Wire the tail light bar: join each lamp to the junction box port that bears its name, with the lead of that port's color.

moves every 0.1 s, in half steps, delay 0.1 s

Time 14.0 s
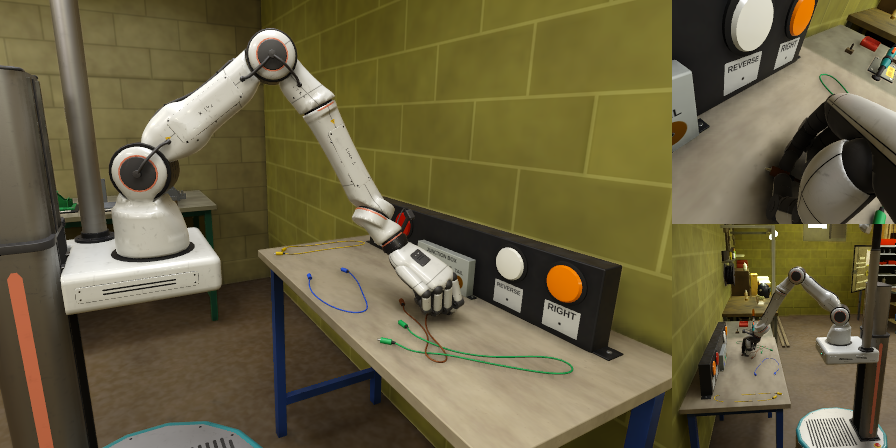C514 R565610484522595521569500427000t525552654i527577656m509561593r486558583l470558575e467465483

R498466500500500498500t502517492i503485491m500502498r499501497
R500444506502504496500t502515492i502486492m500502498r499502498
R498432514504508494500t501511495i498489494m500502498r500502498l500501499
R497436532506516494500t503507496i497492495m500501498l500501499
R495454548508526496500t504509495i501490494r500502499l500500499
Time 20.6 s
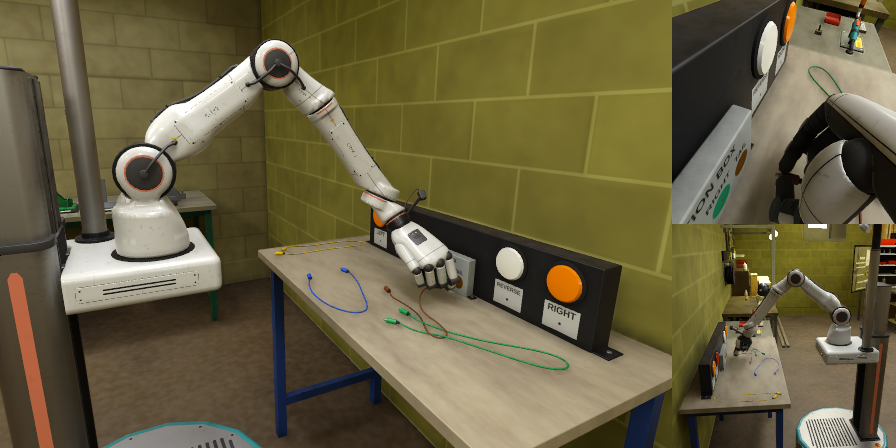C514 R572602505535591521543505410000t521551654i526577656m509564589r486561579l468560572e465467496

R473502473492486504500
R471522473490486504500t500509497i502490494
R479532481492490502500t501510496i503488493
R488534488496496502500t501512495i503486491
R494526496498498502500t501514494i503485490
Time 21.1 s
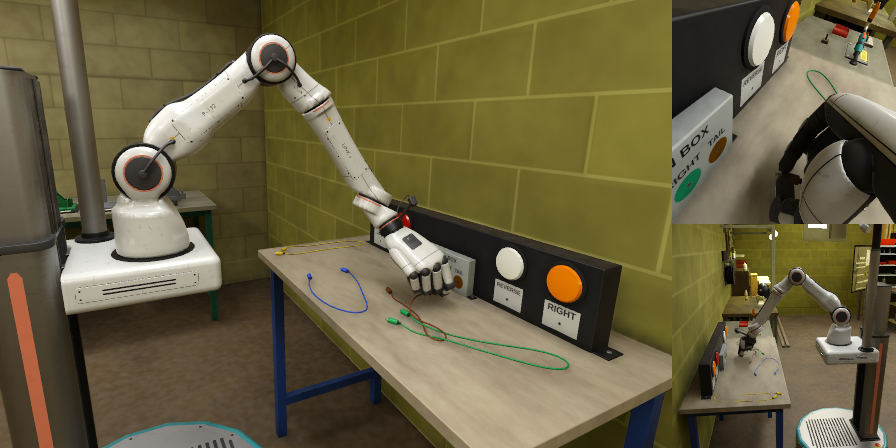C514 R566607499530594518552500415000t521552654i527577656m509564589r486561579l468560572e465467494

R496518498t500509496i501490494
R498508498t500503499i501496498
Rt500499500i501500500
Rt501498500i501501500
Rt500498500i500503500
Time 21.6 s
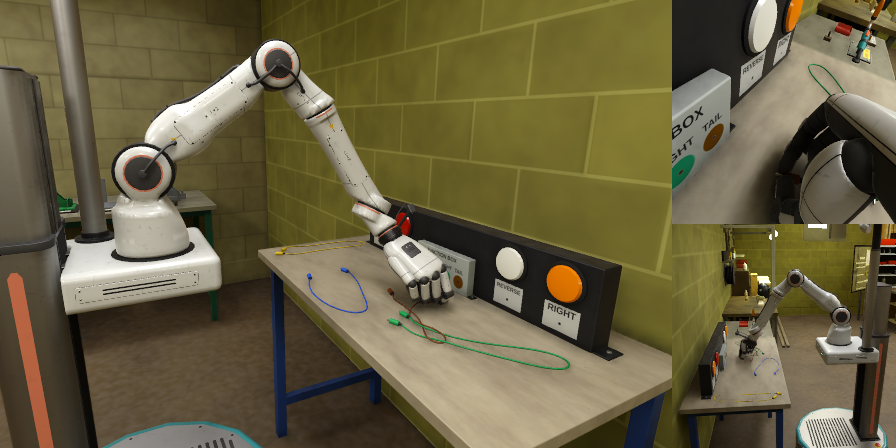C514 R565610498529594518553500415000t521551654i527577656m509564589r486561579l468560572e466468494

Rt500497500i500503500
Rt500494501i499508500m500499502r500499502l500499502
Rt502490502i499510500m500499508
Rt503490502i498508500m500497511r500497509l501497507
Rt503492502m500498511r500498506l501499504
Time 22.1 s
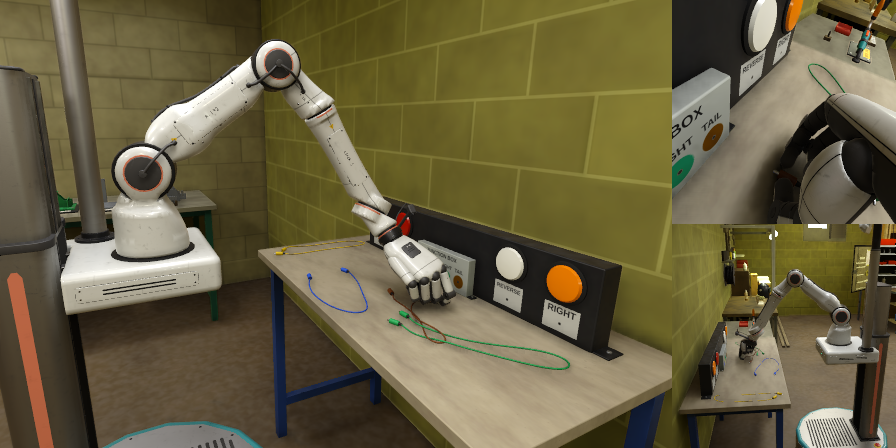C514 R565610498529594518553500415007t522546654i526585656m509563592r486560581l468559573e467469494

Rt502495501m500500508r500496506l502498508
Rr500498505l501499506
Rm500501503
Rt500499501r500500503
Rt500500501r500501502l501500501
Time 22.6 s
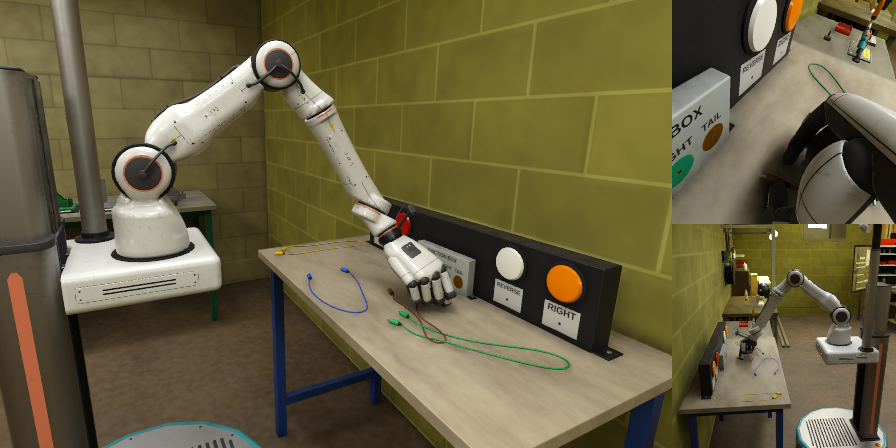C514 R565610498529594518553500415015t525539655i525590656m509562605r486556591l470556583e467469494

Rt500501501r500501502
Rr500501502
Rt499502500
R498500502498498502500
R498502506498494504500t499502500
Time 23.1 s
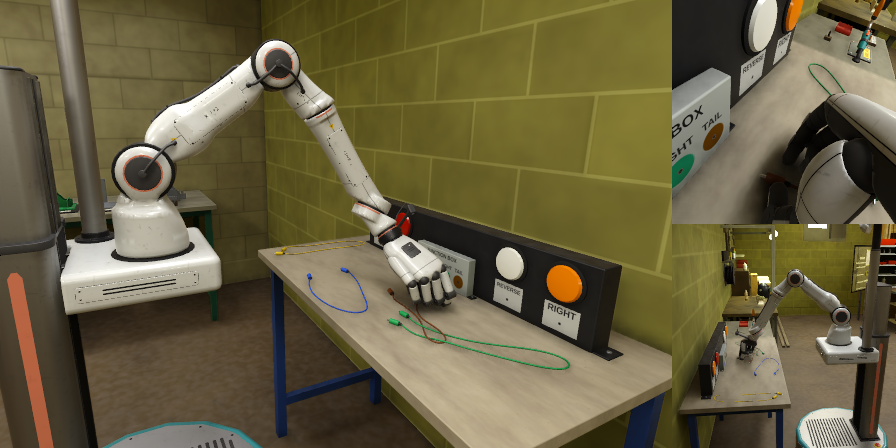C514 R565610498528594518553500415013t525541655i525590656m509562605r486557594l470556584e466468494

R496502508498494504500
R496502506498494504500t499501500
R496502508498492504500t500501500i500498500
R496502506498494502500t500505498i501494498m500500496r500501496l500500497
R496502504498496502500t500508498i501491497r500500496
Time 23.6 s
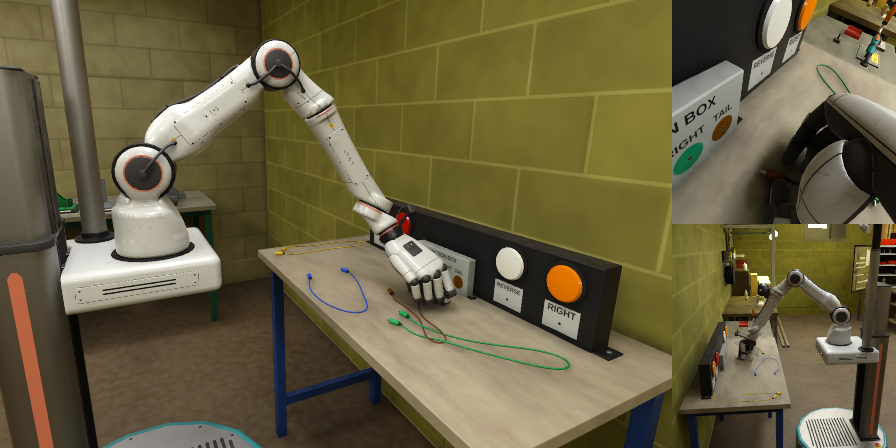C514 R564611500524596517558500419008t525545653i525587656m509562604r486557593l470556584e466468494

Rm500500495r500500496l501500496
Rt499497502i499505502m500500503r500500503l500500503
Rt499496503i499502503
Rt500500503i500499503
Rt500503501i500497501
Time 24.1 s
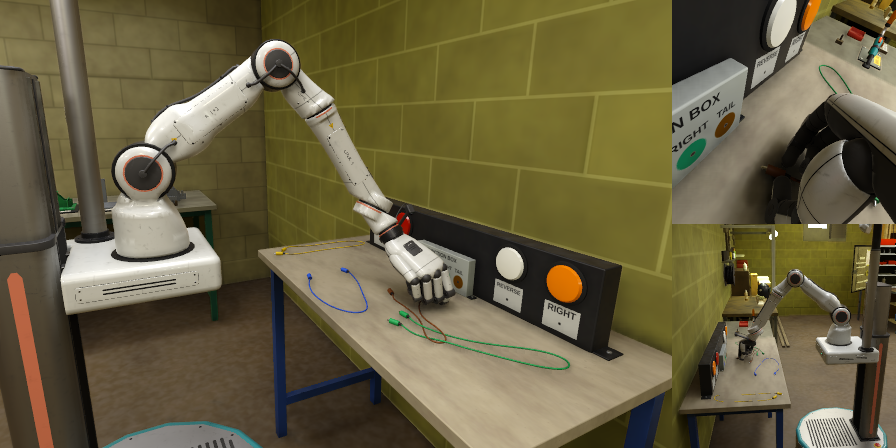C514 R564610501523596517559500419003t524548654i525584656m509562604r486558593l470556585e466468494

Rt500505501i501496501
Rt499504500i500495500
hold
Rt500501499i500498499l500500499
Rt501508496i502492495m500500497r500500497l500500497
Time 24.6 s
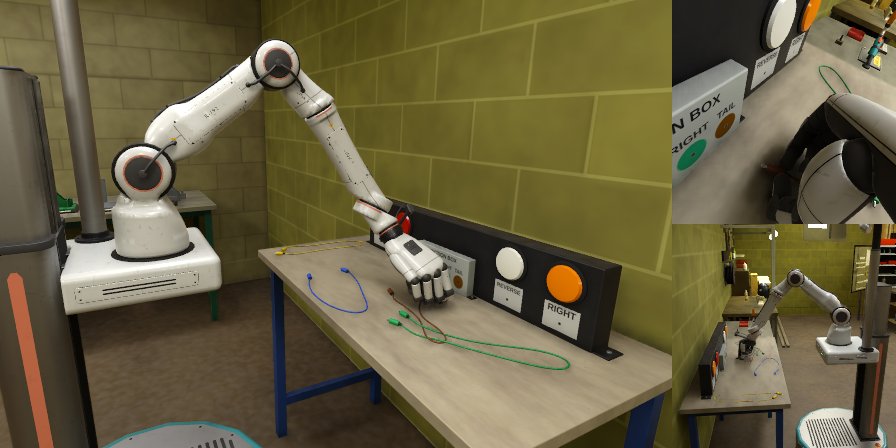C514 R564610501523596517559500419000t524552654i526580657m509562605r486558594l470556585e466468494

Rt502515492i503486491m500500495r500500496l501500496
Rt502516492i503485491r500500496l501501496
Rt502517492i503485492m500500495r500500496l501501496
Rm500500496r500500496l501501497
Rm500500496r500500496l501501497
